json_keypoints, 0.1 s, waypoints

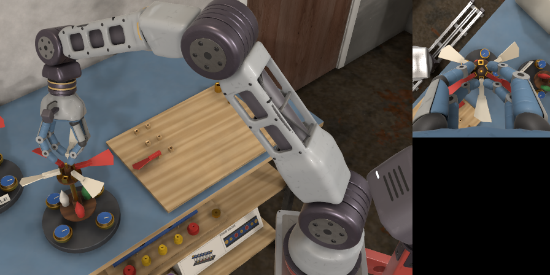R 887 -92 1051, 3 40 -92, 100 -2 2, 22, tips 19 -19 147, 18 19 147, -18 10 144, -18 -10 144. Camera 484 620 1906, 8 -68 -73, -99 -12 0
{"arm": {"points": [884.1, -139.8, 1161.4, 866.1, -91.6, 1050.9, 908.3, -92.4, 1051.8], "thumb": [18.7, -19.5, 146.9], "index": [18.4, 18.7, 146.9], "middle": [-18.4, 10.5, 143.9], "ring": [-18.4, -10.4, 143.7]}}

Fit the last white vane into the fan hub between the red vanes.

{"arm": {"points": [885.4, -134.7, 1152.9, 865.7, -92.0, 1040.5, 907.9, -92.8, 1040.7], "thumb": [18.7, -20.3, 147.0], "middle": [-18.4, -4.1, 137.0], "ring": [-18.4, 4.1, 136.9]}}
